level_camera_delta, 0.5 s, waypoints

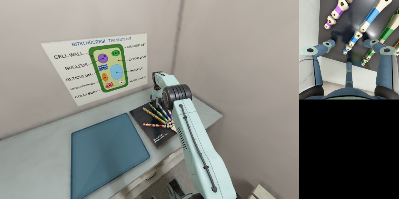R 65 608 692, 2 100 2, -90 3 -44, 81, tips 0 -48 147, 42 24 147, -42 24 147. Base. Camera 646, 0 64 77, 100 0 0

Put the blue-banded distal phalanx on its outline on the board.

R500482499500500500501t500500500i500500500m500500500 B500500500
